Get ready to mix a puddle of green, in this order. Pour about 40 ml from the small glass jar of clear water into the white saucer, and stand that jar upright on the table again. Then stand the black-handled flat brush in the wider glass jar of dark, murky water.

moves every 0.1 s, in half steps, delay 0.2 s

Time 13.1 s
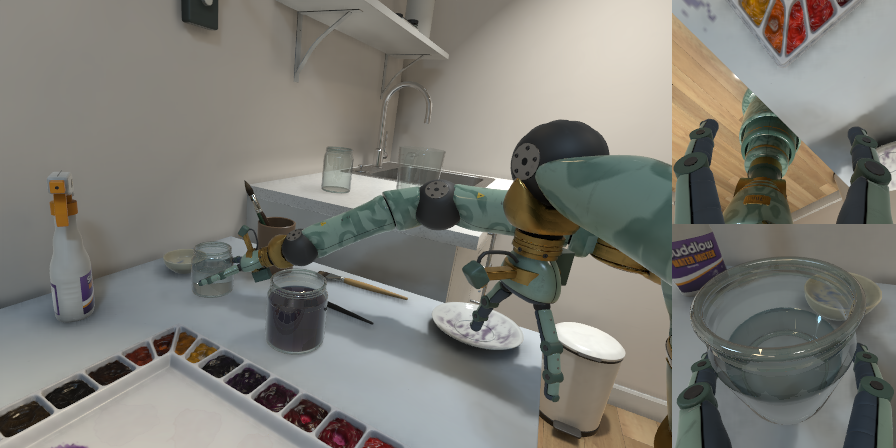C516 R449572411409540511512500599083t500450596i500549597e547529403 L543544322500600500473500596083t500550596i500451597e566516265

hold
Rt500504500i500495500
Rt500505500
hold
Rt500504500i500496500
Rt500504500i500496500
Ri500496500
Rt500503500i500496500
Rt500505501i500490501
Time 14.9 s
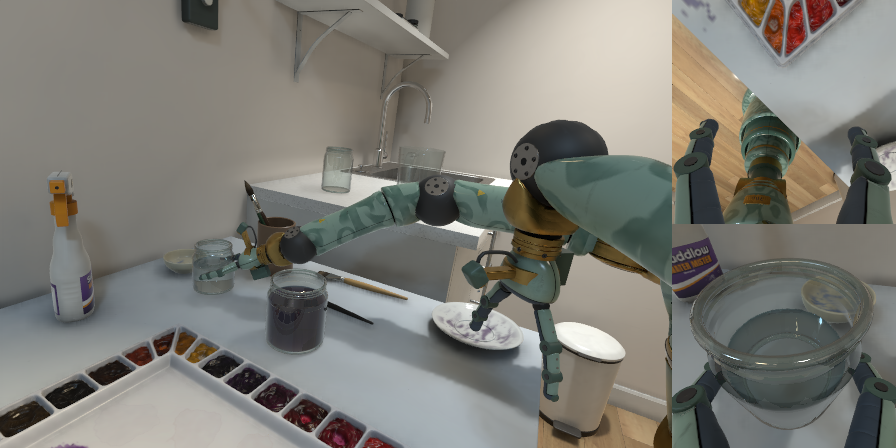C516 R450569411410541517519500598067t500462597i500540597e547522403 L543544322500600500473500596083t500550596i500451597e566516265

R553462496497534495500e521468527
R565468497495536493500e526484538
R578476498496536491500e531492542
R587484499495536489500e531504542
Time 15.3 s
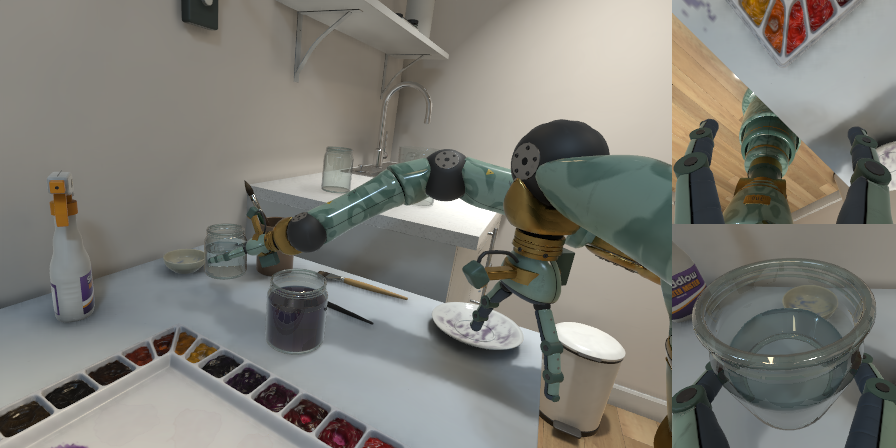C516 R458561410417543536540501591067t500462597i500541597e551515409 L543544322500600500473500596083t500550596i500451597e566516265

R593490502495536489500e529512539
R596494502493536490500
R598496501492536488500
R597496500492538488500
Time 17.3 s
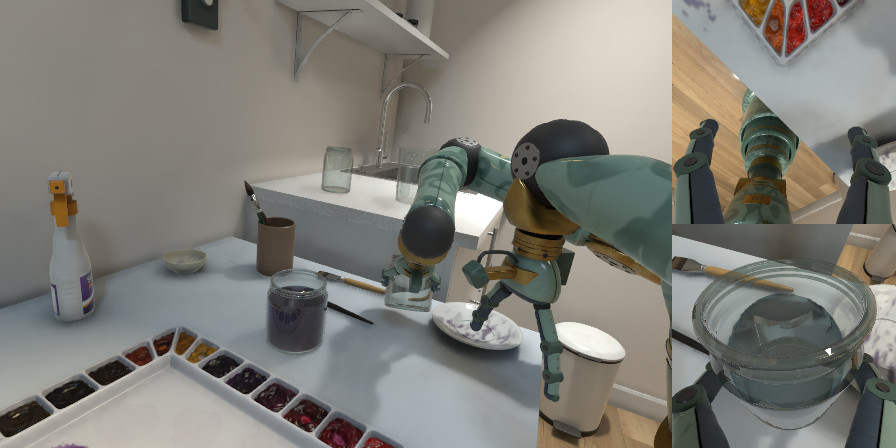C516 R538561387514575565598498481067t500463597i500541597e556511414 L543544322500600500473500596083t500550596i500451597e566516265

R560500459492536498500
R555500463492532498500
R545498470492528498500
R535498474494522499500t500538490
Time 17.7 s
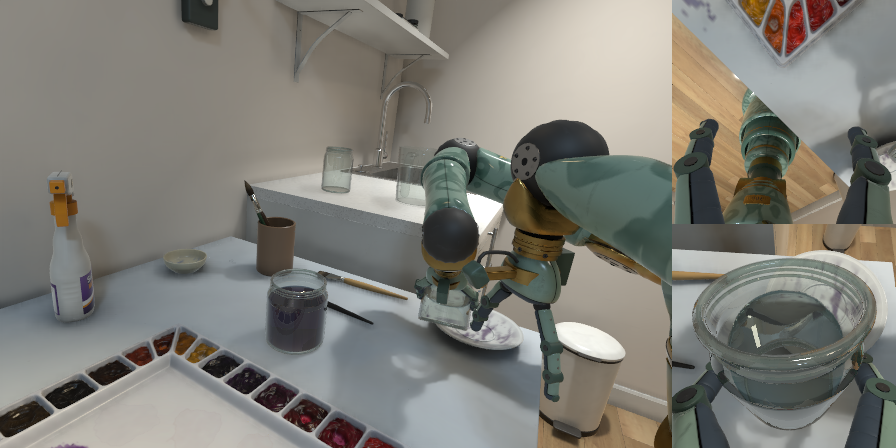C516 R551561378531578554590495456067t500463597i500541597e555512413 L543544322500600500473500596083t500550596i500451597e566516265

R525498480497514499500
R517498489497510499500
R508498494
hold
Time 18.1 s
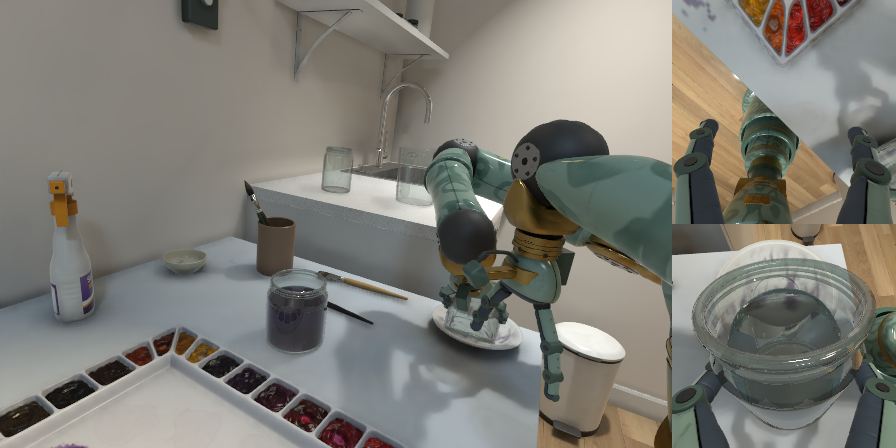C516 R558562373538580546583493444067t500462597i500541597e555512413 L543544322500600500473500596083t500550596i500451597e566516265

hold
hold
hold
hold
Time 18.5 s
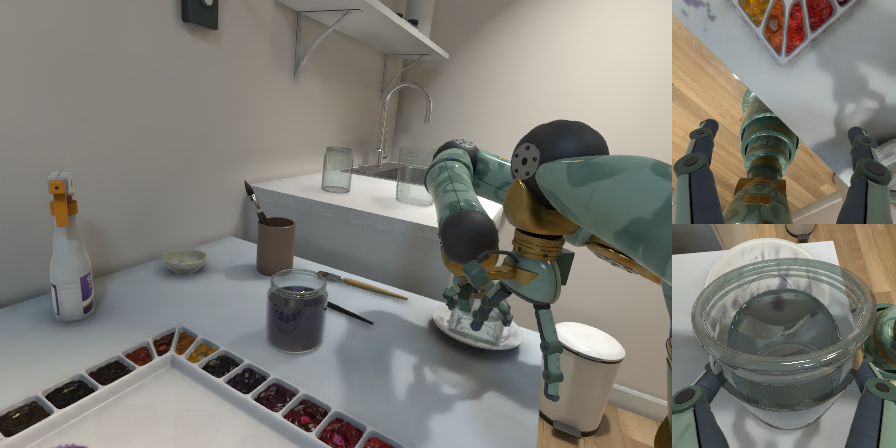C516 R558562373539580545582492443067t500462596i500541597e555512413 L543544322500600500473500596083t500550596i500451597e566516265

R502498499
hold
hold
hold
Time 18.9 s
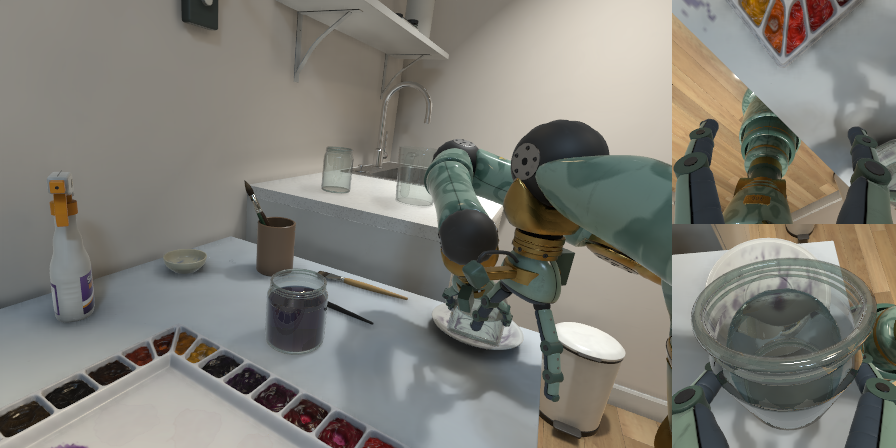C516 R558562373539580545582492443067t500462596i500541597e555512413 L543544322500600500473500596083t500550596i500451597e566516265

R503496501495502503500
R502496503489504505500
R501494504481506508500
R501494504473508511500
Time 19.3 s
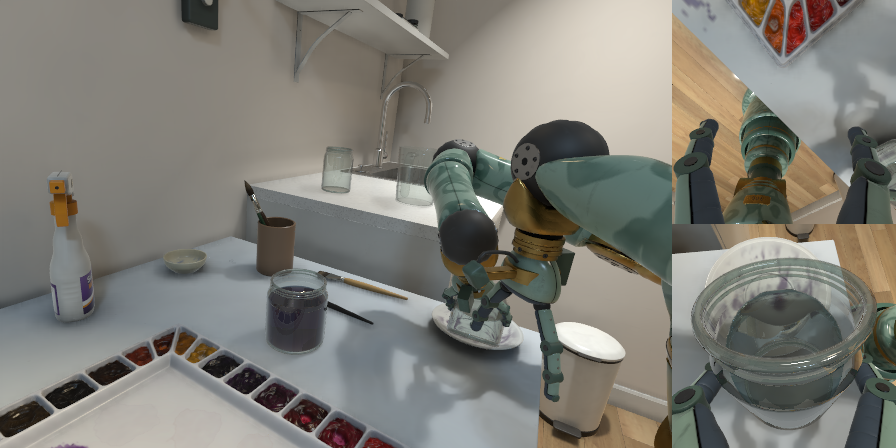C516 R558562373539582543581492442067t500462596i500541597e557512415 L543544322500600500473500596083t500550596i500451597e566516265

R502496506469510514500t500541488i500442473
R502498506465508516500
R502500503466504518500
R503502501471502517500
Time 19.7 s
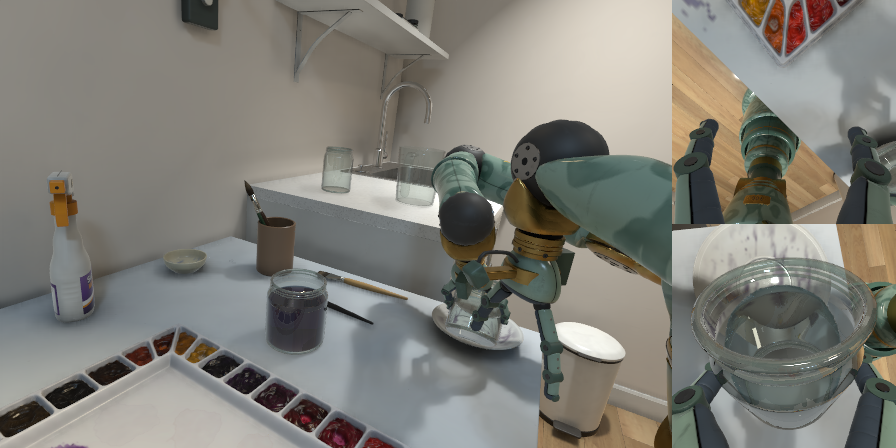C516 R558562374533591523578487439067t500463596i500541597e566516425 L543544322500600500473500596083t500550596i500451597e566516265

R502502499477500513500
R503500501482500510500
R503498501489500505500
R502498499495500503500
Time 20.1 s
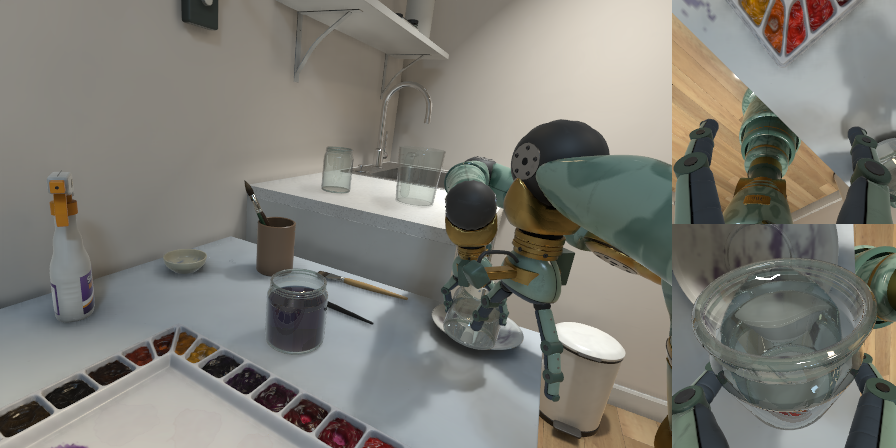C516 R558563374523597503579483442067t500462597i500541597e574521431 L543544322500600500473500596083t500550596i500451597e566516265

R502498499497500502500
R503498501497500502500
R503498501497500502500
R502498499497500502500
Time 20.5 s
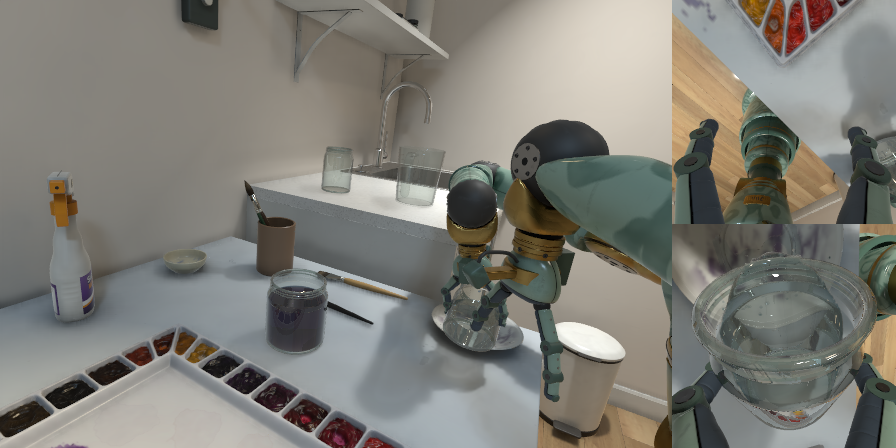C516 R558563374521598499580482442067t500462597i500541597e576522432 L543544322500600500473500596083t500550596i500451597e566516265

R503498498497500502500
R504496499497500502500
R503496501497500502500
R502498499497500502500
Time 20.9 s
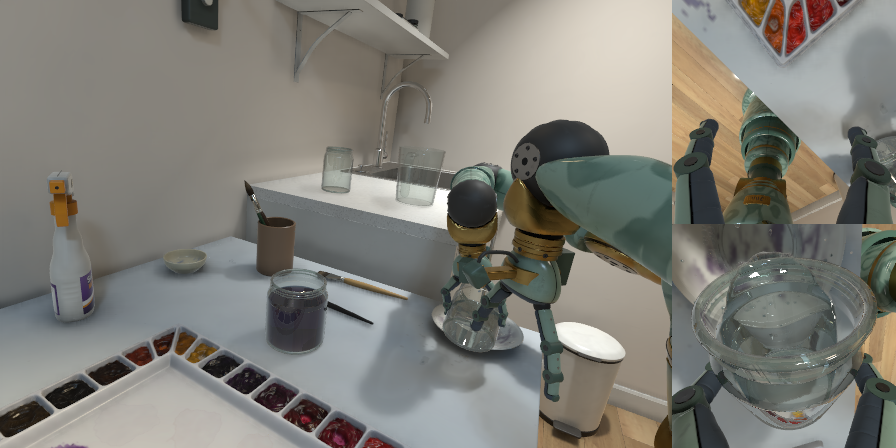C516 R558564374519598496580482443067t500463597i500541597e578523433 L543544322500600500473500596083t500550596i500451597e566516265

R502498499497500502500
R502498499497500502500
R503498501497500502500
R503498501497500502500
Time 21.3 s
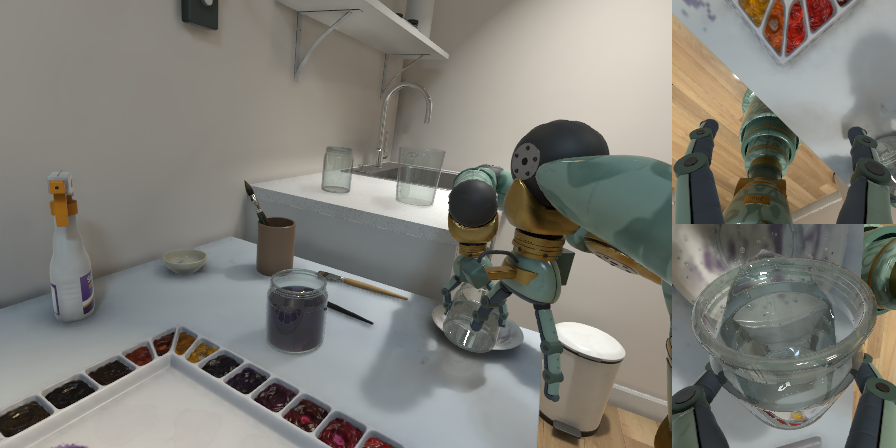C516 R558564374518598494580482443067t500463597i500541597e579523433 L543544322500600500473500596083t500550596i500451597e566516265

R503496501497500502500
R503496498
R503496498500500500500
R502496499505500497500
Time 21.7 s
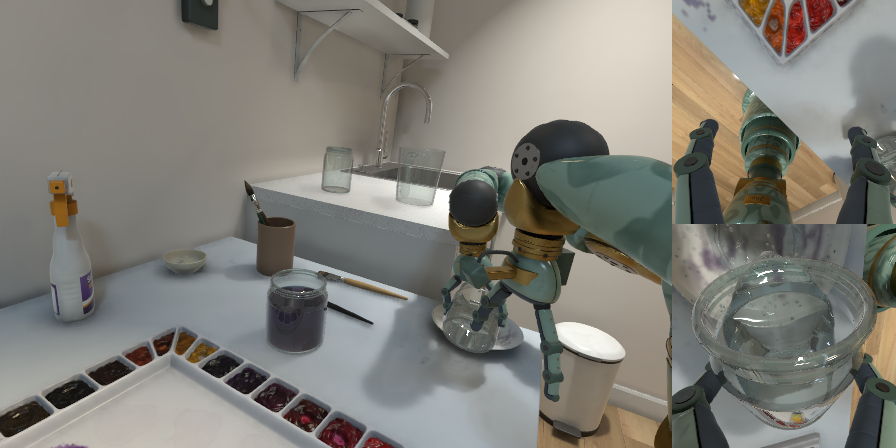C516 R558564375516598491581482444067t500463596i500541597e581524434 L543544322500600500473500596083t500550596i500451597e566516265

R501492497514500493500
R499490496523500487500
R501488494530500484500e445462465
R502486496534500482500
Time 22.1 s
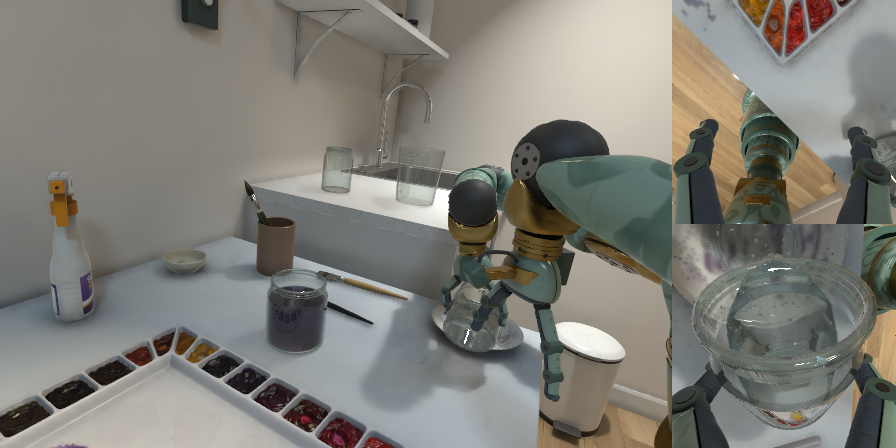C516 R558563374520598498580482443067t500463596i500541597e575521431 L543544322500600500473500596083t500550596i500451597e566516265

R499488496534502482500
R495492493533502480500
R489498488533504480500
R485502481534506479500
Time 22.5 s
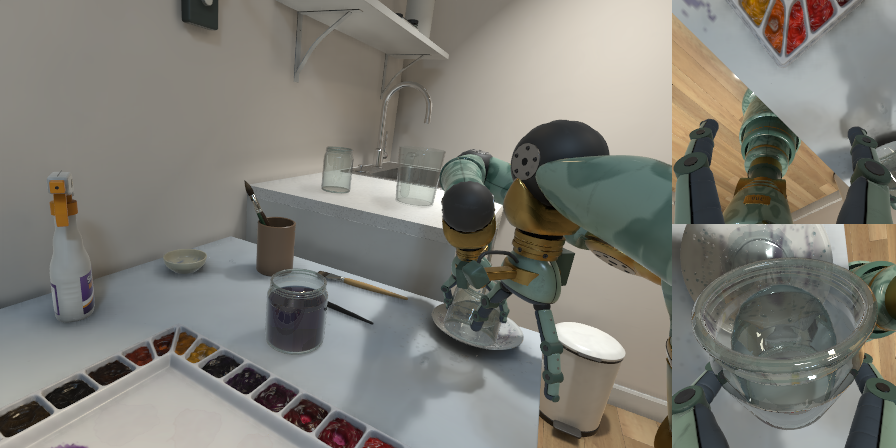C516 R557561374533592521577486438067t500463596i500541597e564514423 L543544322500600500473500596083t500550596i500451597e566516265

R481506479533506480500
R481508479533506480500
R479510480531508479500
R479510480531508479500
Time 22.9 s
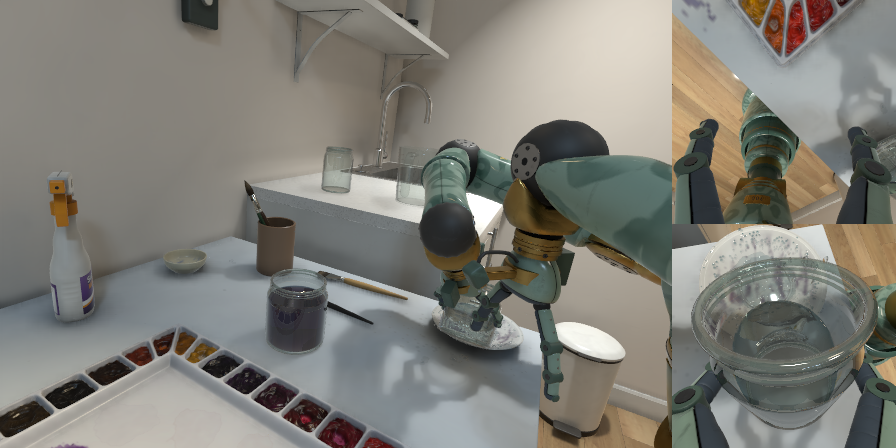C516 R554562371547578540573490432067t500463596i500541597e552512409 L543544322500600500473500596083t500550596i500451597e566516265

R479512480531508479500
R480514482531508479500
R482518484528508481500e473522439
R484520484525506483500e477516438
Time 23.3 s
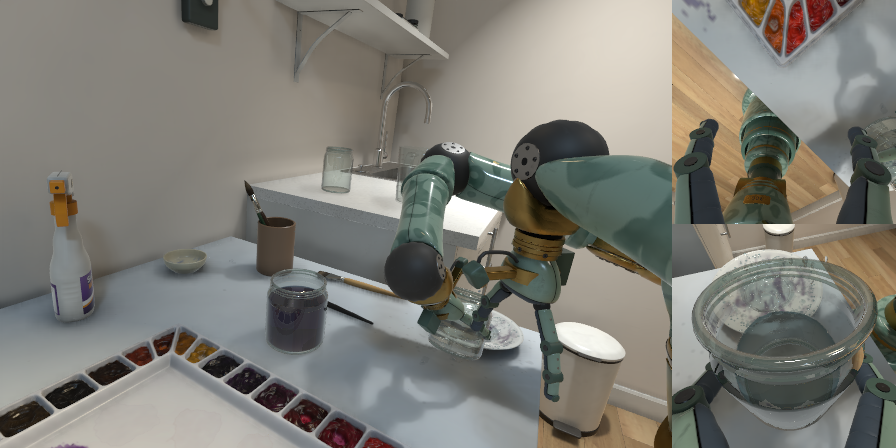C516 R549565367561558553568496427067t500463596i500541597e545515396 L543544322500600500473500596083t500550596i500451597e566516266

R489524488518504488500e482516445
R493528493510504493500e487518460
R498522497503502498500e493518478
R501512497t500532494i500450486
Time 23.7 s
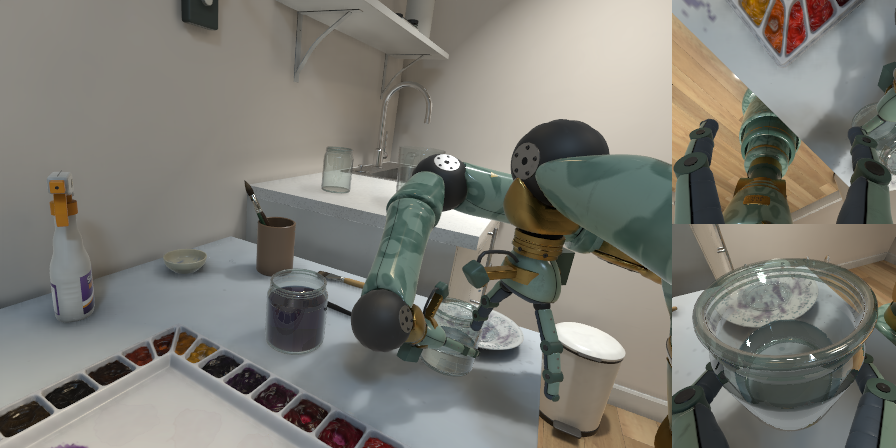C516 R546570365569542559564500423067t500463596i500541597e541518386 L543544322500600500473500596083t500550596i500451597e566516266

R502504499500500500500t500511500i500481501
Rt500499500i500501500
Rt500497500i500503500
R503502501t500496500i500505500
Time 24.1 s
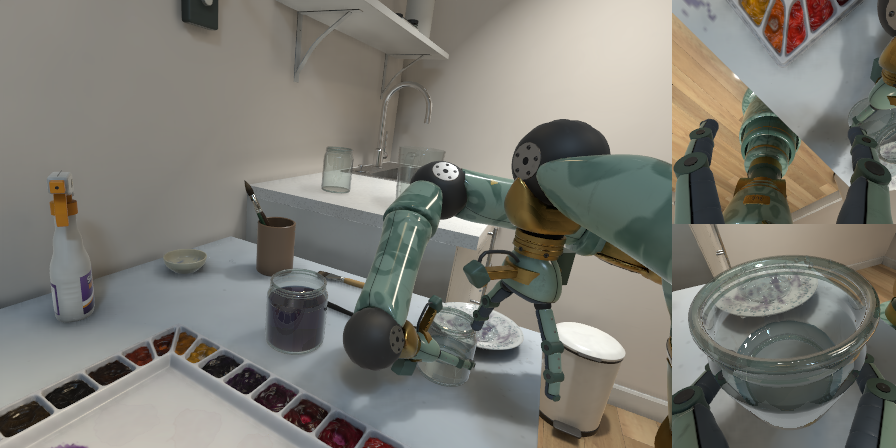C516 R545572364570541558564500423069t500462596i500542596e541519385 L544544322500600500473500596083t500550596i500451597e566516266

Rt500487499i500507500
Rt500490500
Rt500494500i500503500
hold
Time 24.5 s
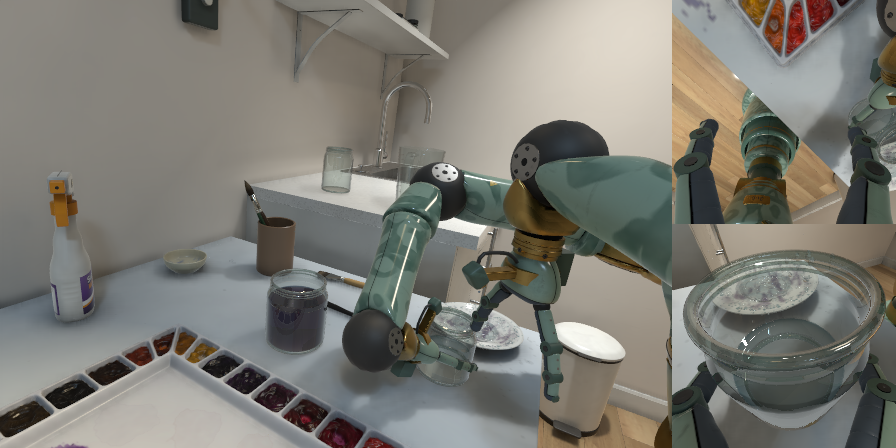C516 R545573364570541558564500423083t500453596i500549596e541520385 L543544322500600500473500596083t500550596i500451597e566516266

Ri500499501
hold
hold
Ri500499500
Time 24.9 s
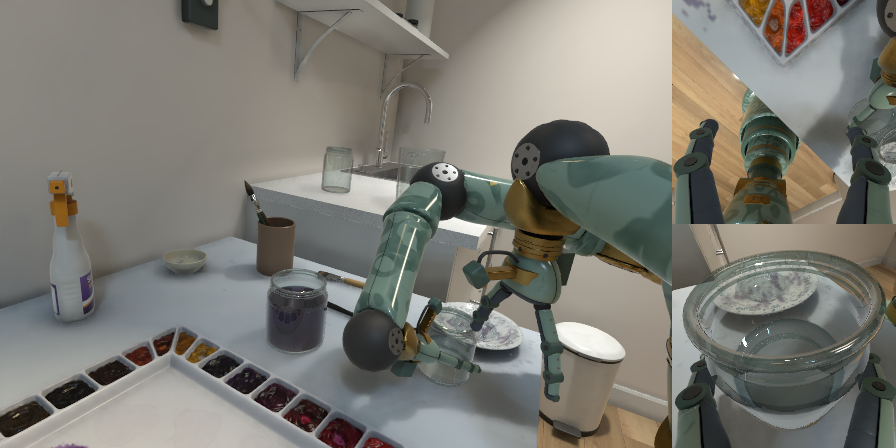C516 R545573364570541558564500423083t500450596i500550596e541520385 L543544322500600500473500596083t500550596i500451597e566516266

R501496497
R494492492
R484482484e496484469
R474472476501502502500e497466453
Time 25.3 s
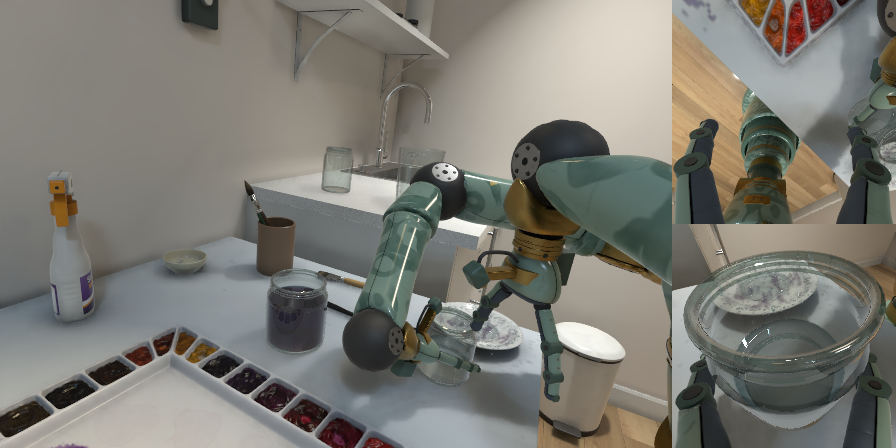C516 R545572364570541558564500423083t500450596i500549597e540519385 L543544322500600500473500596083t500550596i500451597e566516266

R469460475500506507500e501460456
R468448481498516516500e505462482
R473440492499526527500t500505501i500496501e511456509
R481434508497534538500t500515504i500478504e519450543
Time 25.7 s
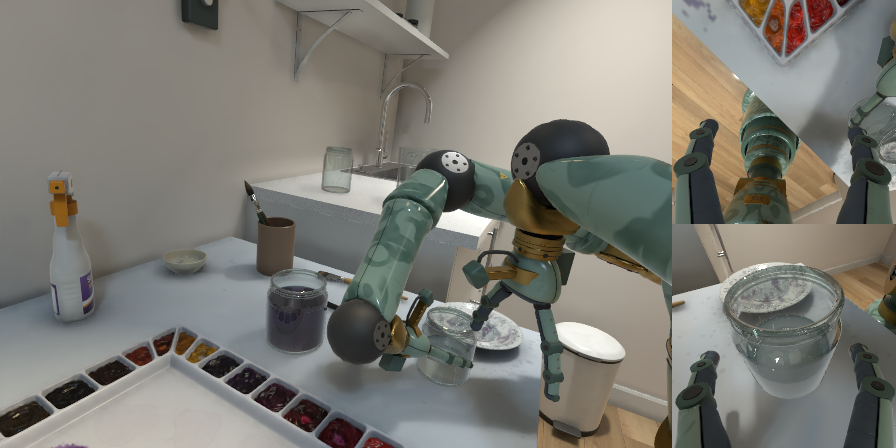C516 R539566359571543556561503421083t500450596i500549597e541511378 L543544322500600500473500596083t500550596i500451597e566516266

R488432518497542546500t500505500i500495500e528452566
R491432523498546550500t500502499i500498499e535456573
R489440527499546552500i500504497e541464574
R486456536499546552500t500501499i500500498e540482577
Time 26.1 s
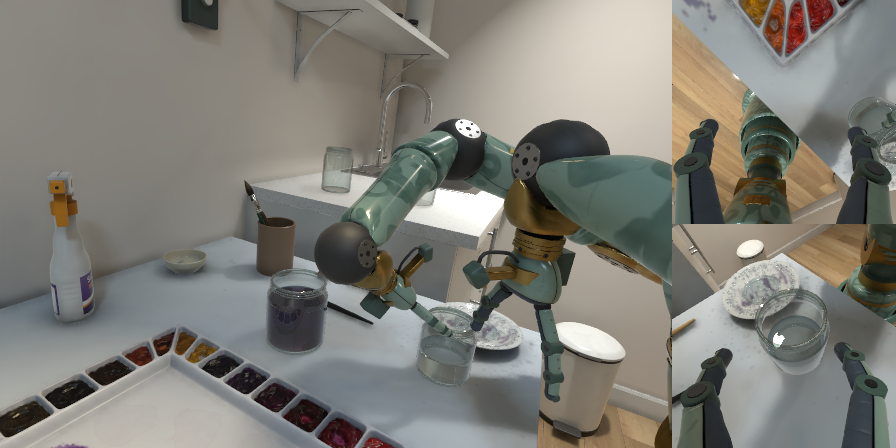C516 R534553361567565536535515407068t500459598i500538599e547500391 L543544322500600500473500596083t500550596i500451597e566516266

R479482548498548550500t500509500i500497500e540504579
R472514562498548550500t500512501i500484501e539528582
R466538574499546552500t500501500i500498500e540548584
R463552581499546552500t500506499i500497499e542562580
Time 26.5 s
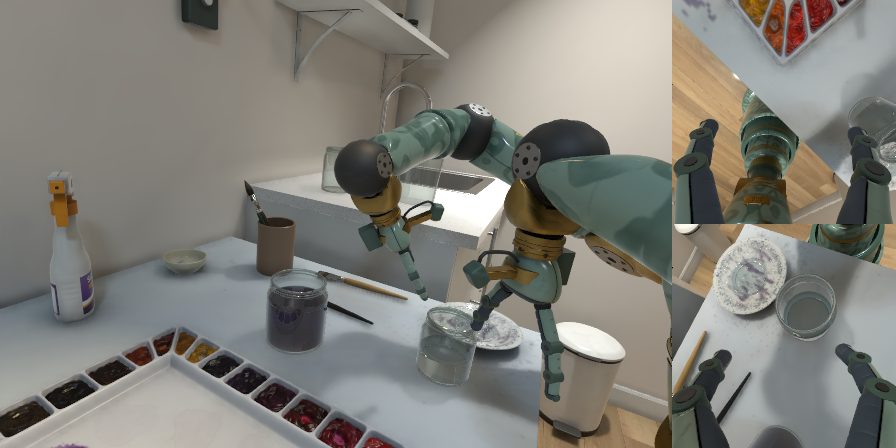C516 R530547369547587515494519402066t500462597i500539597e556500409 L543544322500600500473500596083t500550596i500451597e566516266

R463558581498544550500t500505499i500498499e547568572
R466554574497540546500t500508499i500492499e544566557
R473544560500534539500t500507500i500488500e536546538 L503498498
R482530541501524526500t500507500i500488500
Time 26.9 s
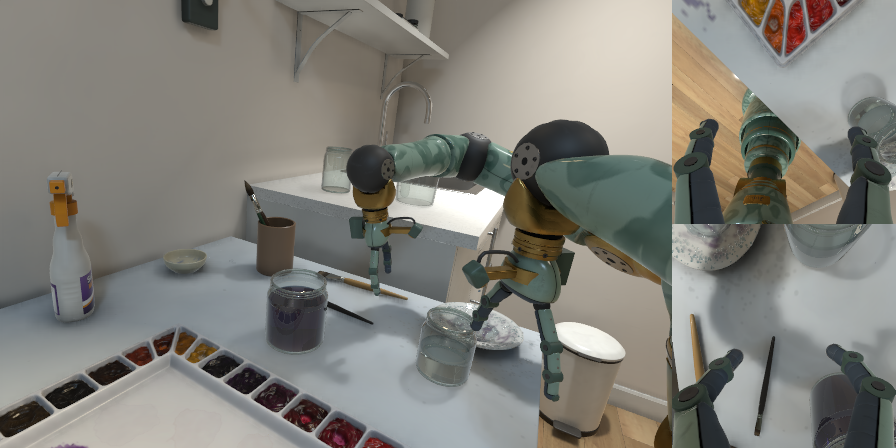C516 R521558386515599502457509410052t500470597i500532597e566514425 L543544322500600500473500596083t500550596i500451597e566516265

R490518524501514516500t500506500i500489500
R497508509500506507500i500495500
R501500502t500505500i500496500
Rt500505500
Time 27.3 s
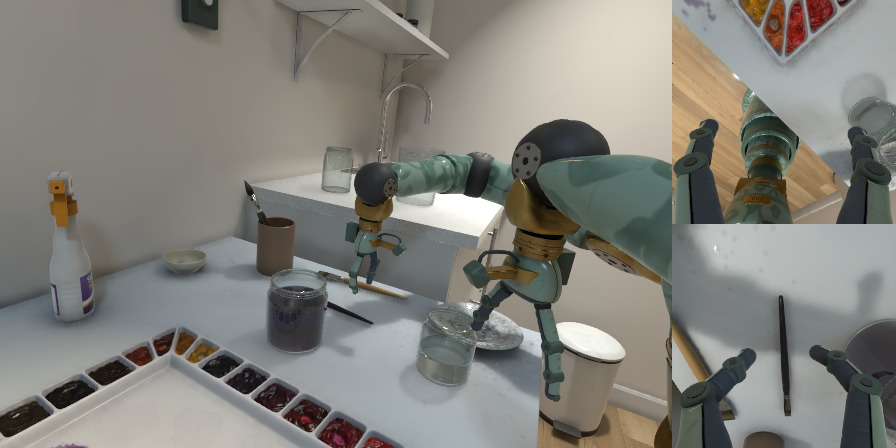C516 R516565394498600501443500418031t500477596i500519597e571518428 L543544322500600500473500596083t500550596i500451597e566516265

Rt500506498i500490497
Rt500502500i500499500
hold
hold
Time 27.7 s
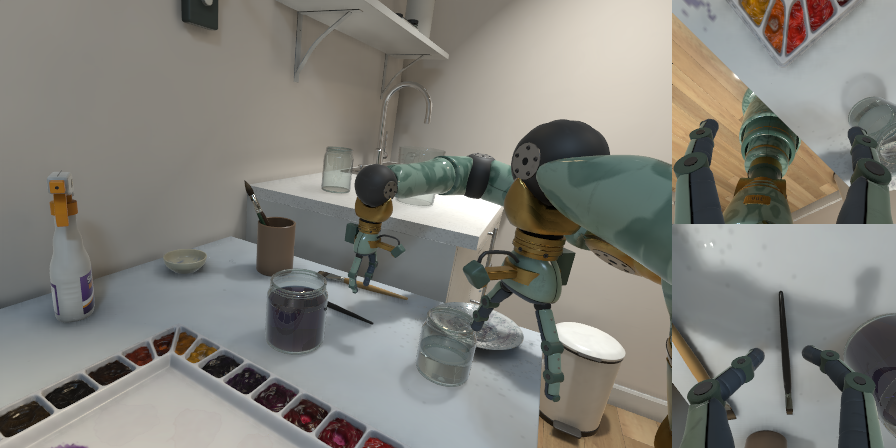C516 R516565394498600501442500418020t500483596i500514596e571518428 L543544322500600500473500596083t500550596i500451597e566516265

hold
R497508502t500501500i500501500
R491520508i500499500
R485536513500498500500
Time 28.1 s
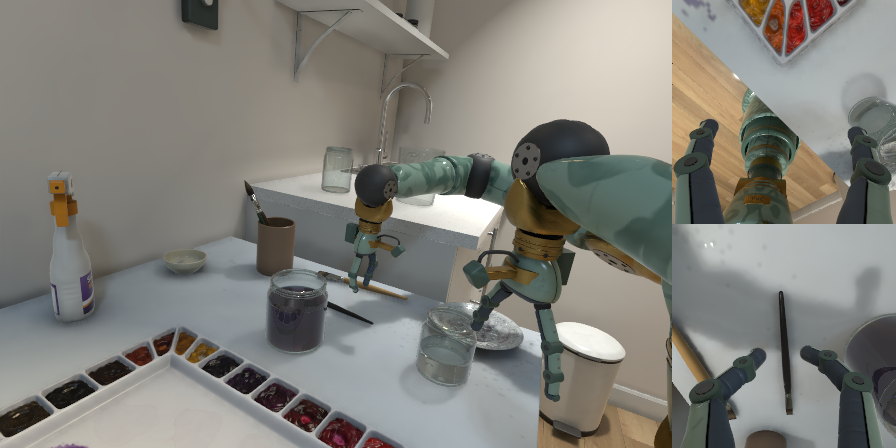C516 R516565394498600501443500418023t500482596i500516597e570518428 L543544322500600500473500596083t500550596i500451597e566516265

R480546516501496502500
R483548514
R490542507500498500500
R497530502i500501500
